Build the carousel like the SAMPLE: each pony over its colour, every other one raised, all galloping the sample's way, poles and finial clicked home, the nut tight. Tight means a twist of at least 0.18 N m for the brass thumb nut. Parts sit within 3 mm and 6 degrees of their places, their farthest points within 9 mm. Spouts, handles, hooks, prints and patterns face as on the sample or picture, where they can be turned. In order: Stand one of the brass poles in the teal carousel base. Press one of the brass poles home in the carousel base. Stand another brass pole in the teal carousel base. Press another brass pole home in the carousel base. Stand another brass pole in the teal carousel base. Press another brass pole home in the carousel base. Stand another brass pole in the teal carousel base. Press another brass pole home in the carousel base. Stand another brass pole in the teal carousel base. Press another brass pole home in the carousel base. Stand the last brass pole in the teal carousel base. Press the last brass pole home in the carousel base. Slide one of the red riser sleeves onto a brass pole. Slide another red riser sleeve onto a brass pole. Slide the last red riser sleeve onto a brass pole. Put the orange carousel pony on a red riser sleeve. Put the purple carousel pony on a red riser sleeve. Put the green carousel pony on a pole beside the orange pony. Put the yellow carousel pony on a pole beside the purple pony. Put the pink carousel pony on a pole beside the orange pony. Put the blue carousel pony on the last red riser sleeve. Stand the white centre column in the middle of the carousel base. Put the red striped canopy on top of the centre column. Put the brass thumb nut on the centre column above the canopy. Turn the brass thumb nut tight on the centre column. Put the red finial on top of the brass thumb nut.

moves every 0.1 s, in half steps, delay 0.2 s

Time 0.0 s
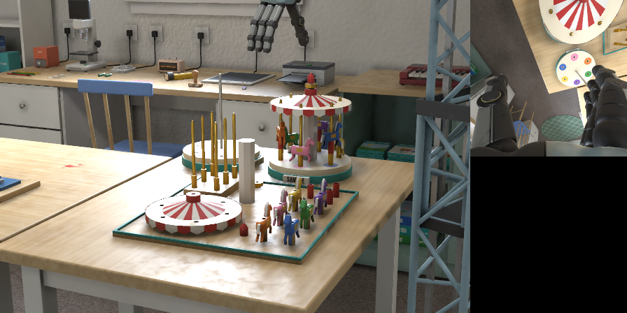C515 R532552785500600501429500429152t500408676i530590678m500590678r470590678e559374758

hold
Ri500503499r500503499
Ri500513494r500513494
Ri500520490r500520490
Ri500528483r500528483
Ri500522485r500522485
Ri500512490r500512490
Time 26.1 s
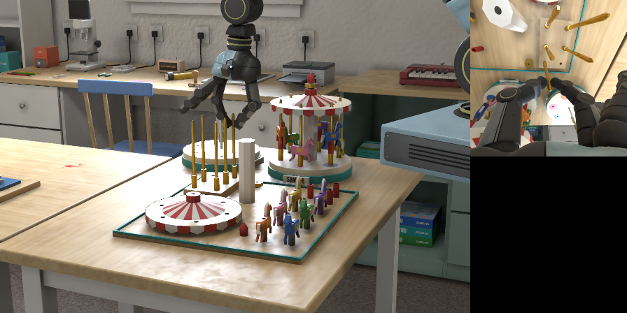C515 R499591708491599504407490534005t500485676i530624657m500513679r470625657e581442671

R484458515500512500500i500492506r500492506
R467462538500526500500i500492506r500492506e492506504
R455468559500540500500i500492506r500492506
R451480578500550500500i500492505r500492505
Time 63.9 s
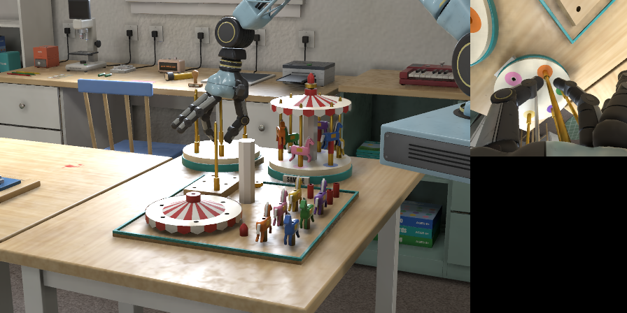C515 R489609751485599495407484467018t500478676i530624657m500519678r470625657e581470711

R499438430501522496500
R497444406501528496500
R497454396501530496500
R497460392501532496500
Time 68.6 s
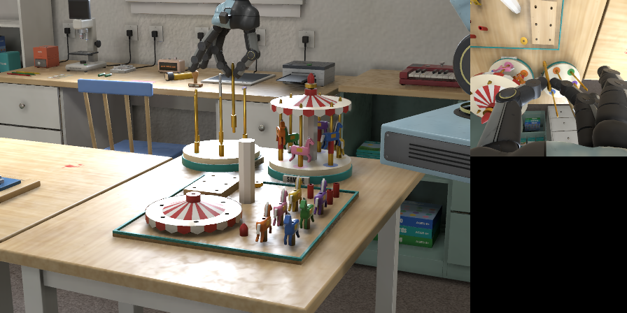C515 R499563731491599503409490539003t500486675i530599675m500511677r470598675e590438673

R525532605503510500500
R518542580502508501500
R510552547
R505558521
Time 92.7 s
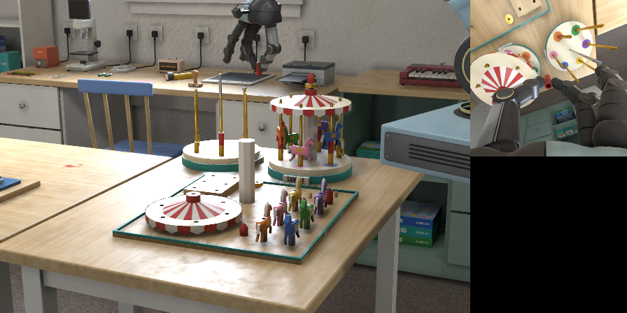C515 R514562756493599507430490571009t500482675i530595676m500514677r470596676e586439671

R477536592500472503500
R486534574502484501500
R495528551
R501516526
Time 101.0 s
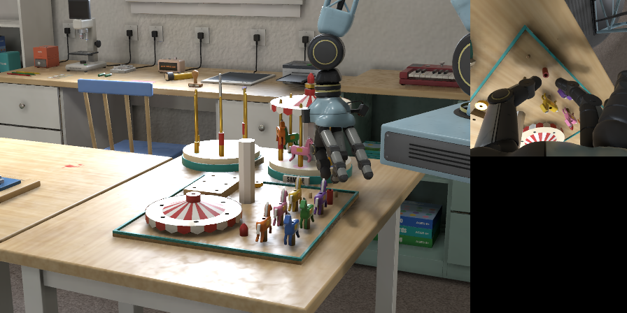C515 R555615670504599490534489406026t500474676i530624657m500523678r470625657e594438676

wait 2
R500512503
R500526503
R500540503
R500544503t500501500m500499500
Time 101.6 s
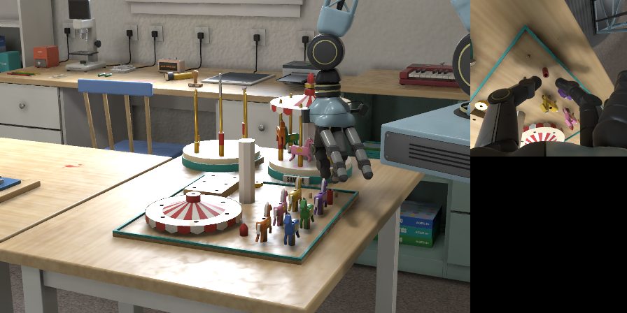C515 R555616670504599490534489406026t500474676i530624657m500523678r470625657e593439676

R500536500t500504500m500496500
R500524500
R500510500t500504500m500496500
Rt500504500m500496500
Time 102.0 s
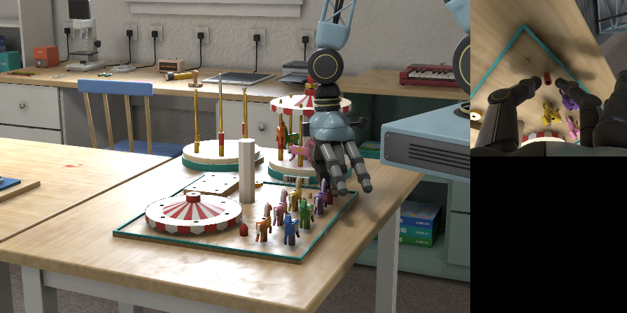C515 R555624671504599490534489407024t500475676i530624657m500522678r470625657e585444680

Rt500504500m500496500
R500500500t500504500m500496500
Rt500504500m500496500
R500498500t500501499m500498499
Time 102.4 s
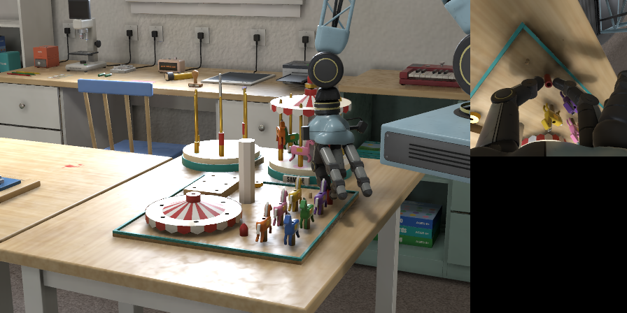C515 R555625671504599490534489406015t500480676i530624657m500517678r470625657e583445680

R500482500t500505498i500496503m500491496r500496504
R500466500t500509496i500493506m500485493r500493506
R500452500t500510496i500492506m500483493r500493506
R496448502t500510496i500492506r500492506e550468475
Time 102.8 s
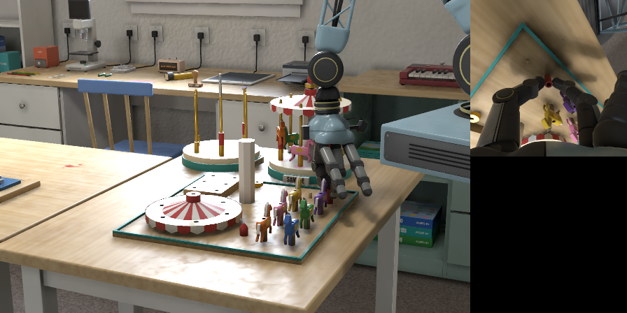C515 R555624670504599490534489406012t500481675i530623658m500516678r470624657e584444680

R478442516500502500500t500510496i500492506m500486494r500492506
R456438533500506500500i500492505r500492506
R436434557498510499500i500492505r500492505
R423434575498510499500i500492505r500492505
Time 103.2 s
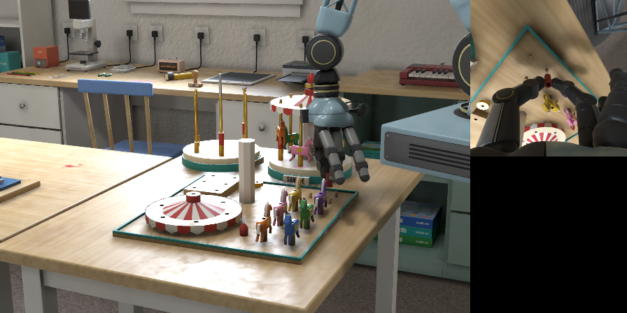C515 R553614672503599491533490406009t500482675i530614665m500514677r470615665e594438675

R416434588500512500500i500492505r500492505
R416438592500512500500i500492505r500492505
R415442594500512500500i500492504r500492504
R415448596500512500500
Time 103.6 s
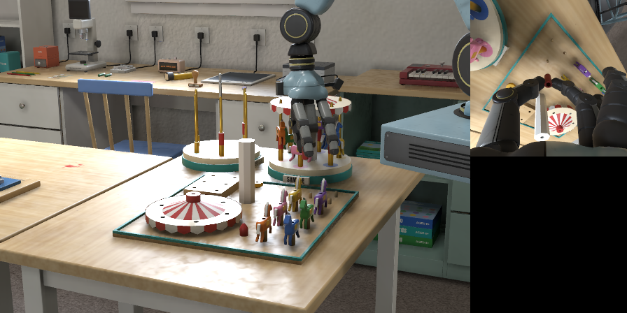C515 R539600685503599490527490404009t500482675i530604672m500514677r470605671e600436676

R415450599500512500500
R417452600502512501500i500497501r500497501
R419454602502512501500
R419456602502512501500
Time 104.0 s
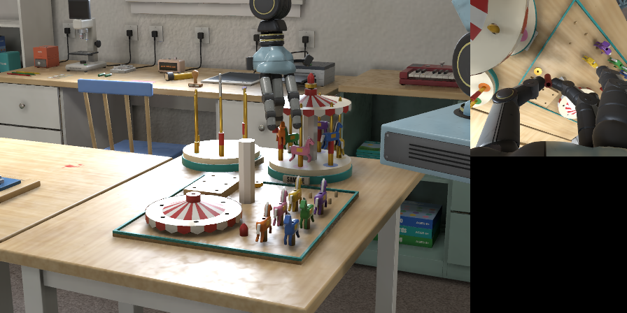C515 R522588704503599489519489402009t500482675i530597675m500514677r470597675e598440682

R419458604502510501500e459542539
R419460604502510501500e455546541
R419464604502510501500e453554545
R421466608502510501500e450562548
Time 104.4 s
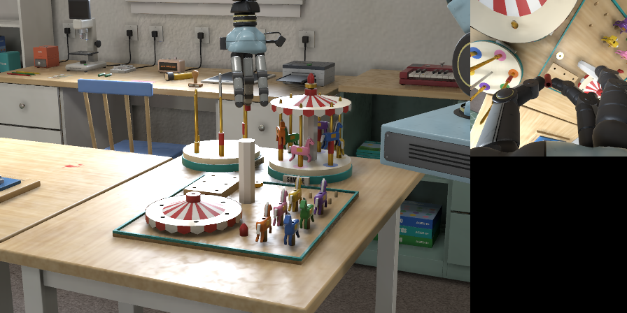C515 R505579725502599489511489401009t500482675i530595676m500514677r470595676e592447691

R424472611502508501500e445570549
R428474609502508501500
R436482602502506501500
R441488595502506501500
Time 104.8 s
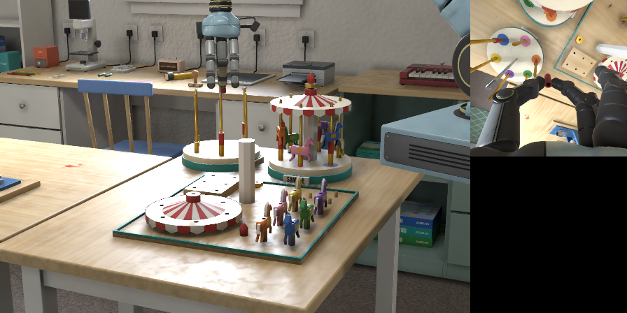C515 R489571747501599489504489401009t500482675i530595676m500514677r470595676e581460700

R448494591
R456498584
R463504577
R472506559
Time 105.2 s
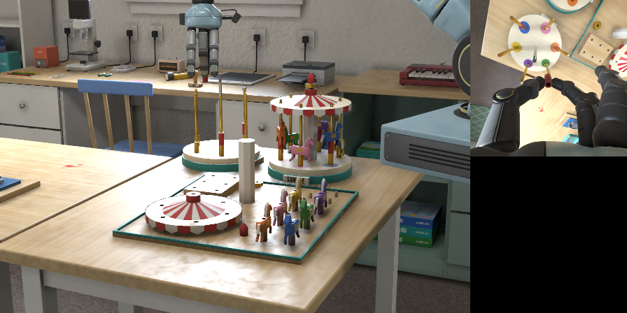C515 R477568766500599488500488401009t500482675i530595676m500514677r470595676e570477709

R482508541
R491506523
hold
R499500502
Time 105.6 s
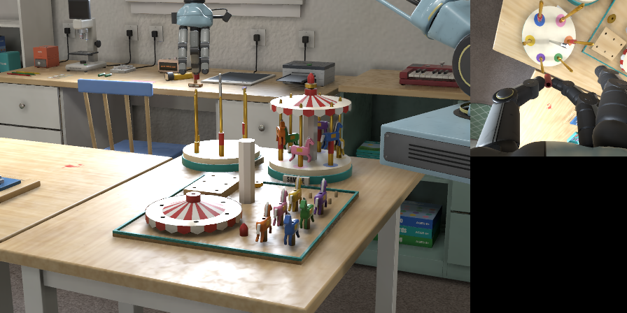C515 R471568779500599489500489401009t500482675i530595676m500514677r470595676e561494714

hold
hold
R500502500500502500500
R500500500
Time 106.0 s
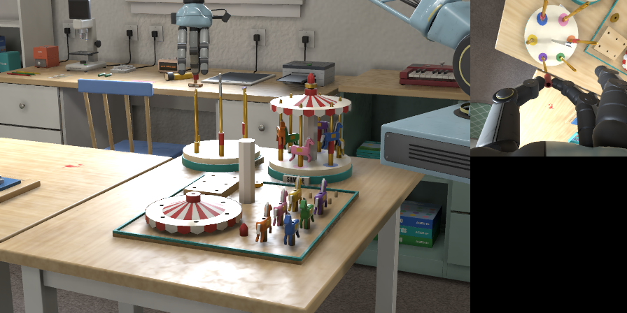C515 R471568780500599489500489401009t500482675i530595676m500514677r470595676e560496714

hold
hold
hold
R498506499504500501500
R498512499509500501500
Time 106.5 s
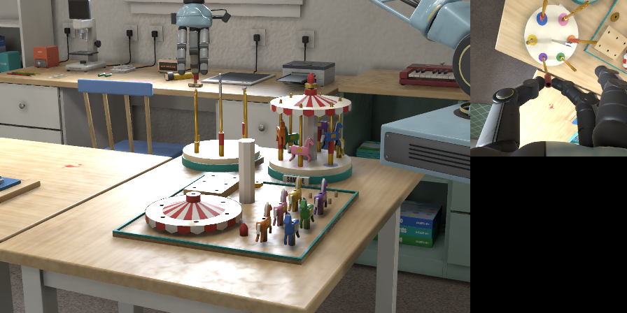C515 R471569780500599489499489401009t500482675i530595676m500514677r470595676e560496715

R500520497507500500500
R500524497506500499500
R498526499
R500520497
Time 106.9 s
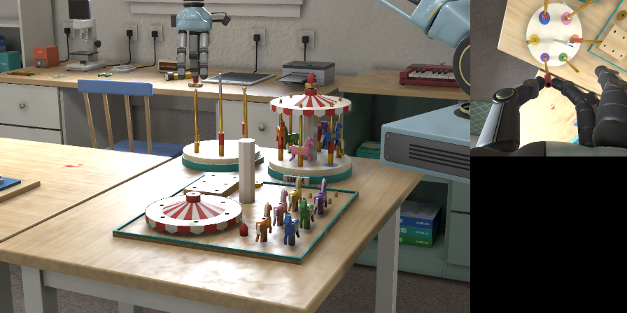C515 R470572780500600493499493400009t500482675i530595676m500514677r470595676e561493714

R503516500
R502518501
R500522500
R498530499t500511496m500487495
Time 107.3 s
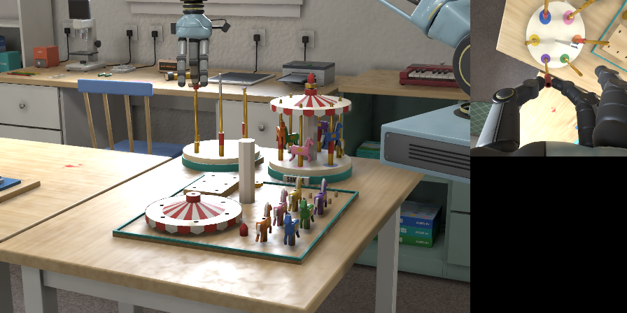C515 R470576780500600494499494400009t500482675i530595676m500514677r470595676e561493714

R500546500
R500564500
R500574500
R501576498
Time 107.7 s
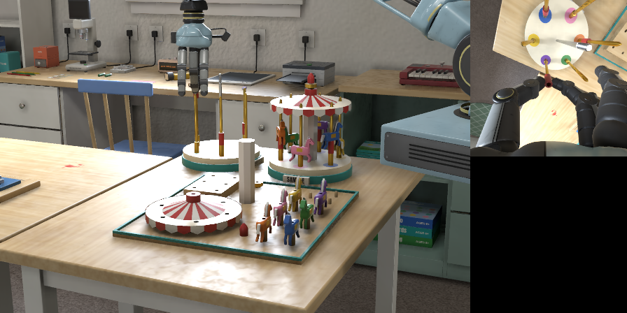C515 R470583780500600494499494400009t500483675i530595676m500514677r470595676e561494714

R501574498
R500574500
R500564500
R500552500t500507497m500489496
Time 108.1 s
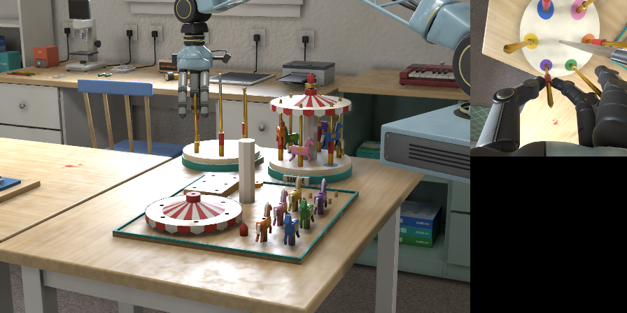C515 R470599780500600494499494400009t500483675i530595676m500514677r470595676e560500716

R500532500t500502499m500496499
R501520498t500499500m500501500
hold
R502504501t500499500
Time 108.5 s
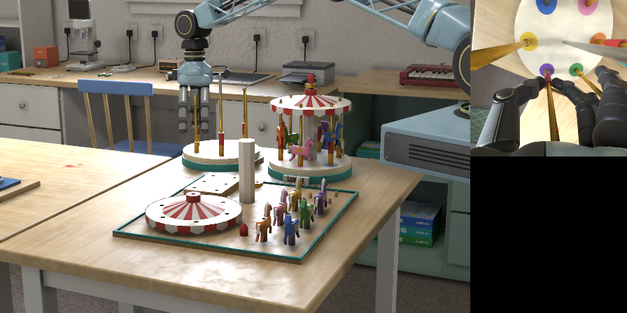C515 R470609780500600494499494400010t500482675i530595676m500515678r470595676e559505718

Rm500501500
R500500500t500497500m500503500
Rt500496500m500504500
Ri500504498m500504500r500504498
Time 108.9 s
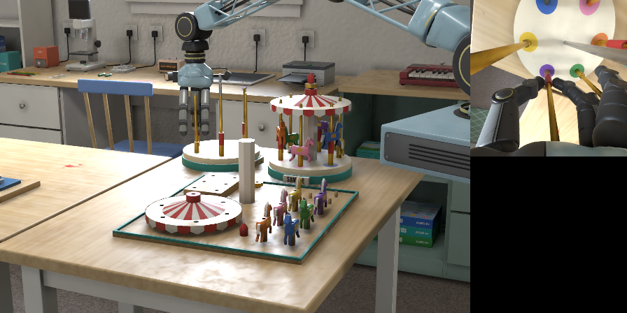C515 R470610780500600494499494400013t500480675i530595676m500517678r470595676e559505718

Ri500515492m500503500r500515492
Rt500498500i500517491m500502500r500517491
R500498500i500520487m500502500r500516490
R500484500t500499501i500516488r500515489
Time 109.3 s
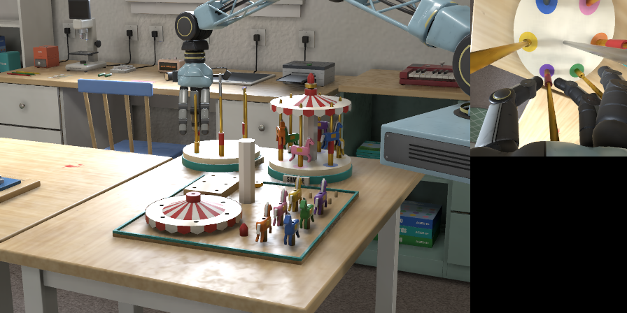C515 R470609780500600494499494400021t500477675i530603672m500521678r470604672e559505718

R500462500i500512491r500512490
R500424500r500509493
R500396500i500504497r500505496
R500378500
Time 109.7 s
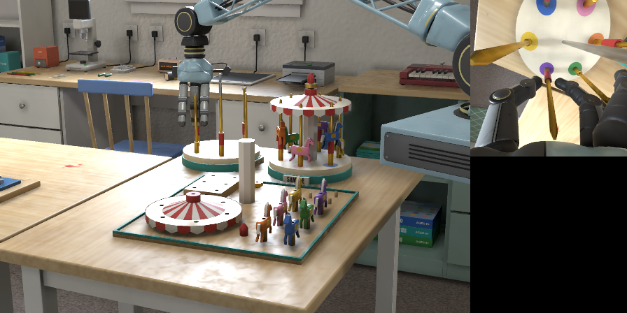C515 R470604780500600494499494400024t500476676i530622659m500522678r470621660e559503718

R500382500m500499501
R500402500
R500426497498498499500m500499500
R506454478498494499500
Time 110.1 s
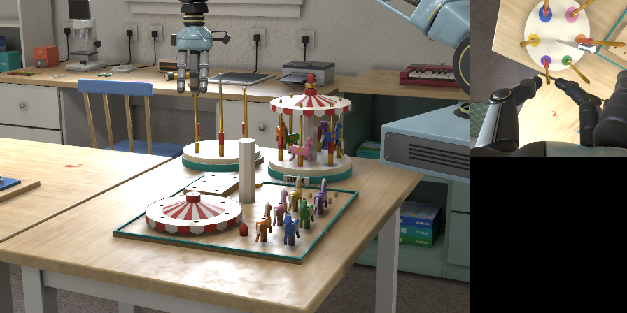C515 R470581780499600495500495400024t500476676i530624657m500522678r470624657e561494715

R513472455499488502500
R521484426499482502500
R528492407499476502500
R532502392499472502500
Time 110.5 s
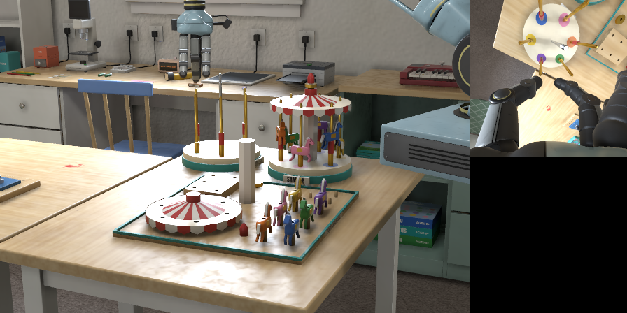C515 R472572774499600494505494400022t500476676i530624657m500521678r470624657e564487712

R533504383498470503500
R534508382498470503500
R534512382496470502500
R534516382497472500500
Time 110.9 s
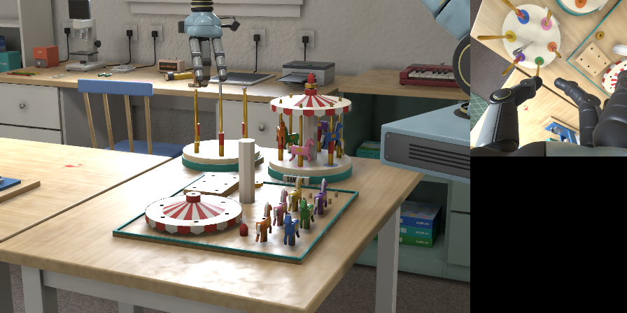C515 R478573751499600494525494403022t500476676i530624657m500521678r470624657e574468704

R534516382497472500500
R533518380497472500500
R534518382496470502500
R533520383496470502500
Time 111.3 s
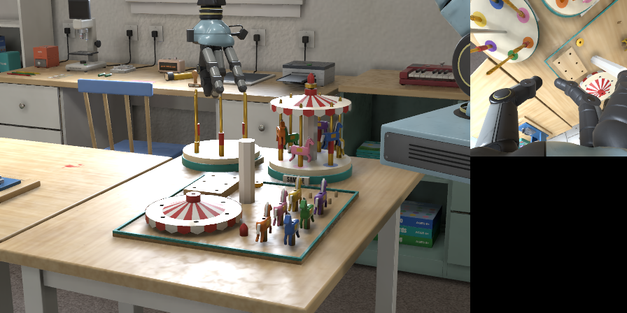C515 R485576727499600493544494411023t500476676i530624657m500521678r470624657e582456696

R533522383496472502500
R534522382497474500500
R533524380497474500500
R533524380496474499500
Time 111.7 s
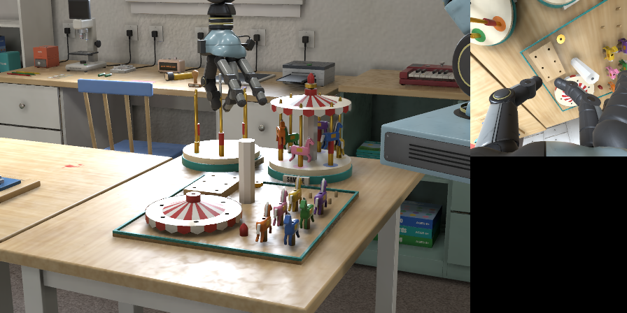C515 R492581703499600492562494421023t500476676i530624657m500521678r470624657e587448688

R533526383496474499500
R534526382496474502500
R534526382496474502500
R534528382497474500500
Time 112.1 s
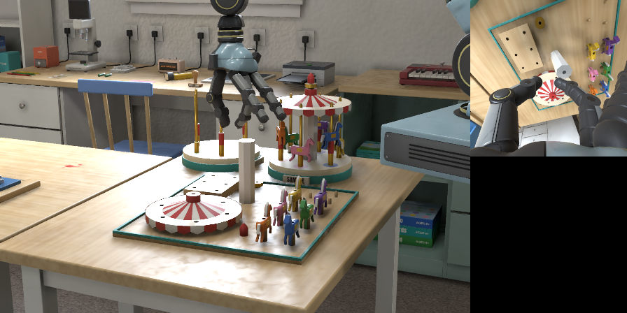C515 R499586679501600490575493434023t500476676i530624657m500521678r470624657e588444682

R533532383496476499500e481492469
R533534380496478499500e476494468
R534532379497478500500
R534536382497480500500
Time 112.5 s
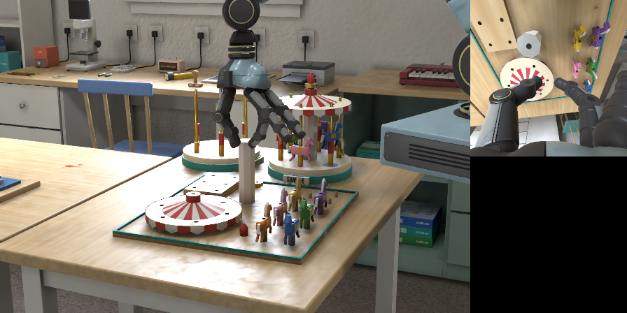C515 R506592654502599489586493449023t500476676i530624657m500521678r470624657e586441675

R533538383497482500500
R532540392497488500500
R527538406498492499500
R519530433
